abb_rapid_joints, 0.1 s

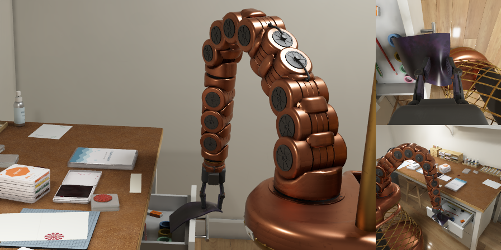R joints 61 18 -2 30 -35 0 -113, 262 -399 601, 0 -10 -99, -100 0 0, 38. Torso joints 498. Camera 321 1376 1394, 1 -96 -29, -100 -2 4
MoveAbsJ [61.1,17.7,-1.8,30.2,-35.1,0.5,-113.0], vmax, fine, tool0;
g_MoveTo 37.5;
Set_torso [497.6];

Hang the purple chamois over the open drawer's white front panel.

MoveAbsJ [60.1,15.6,0.9,30.6,-37.2,2.2,-114.7], vmax, fine, tool0;
g_MoveTo 54.4;
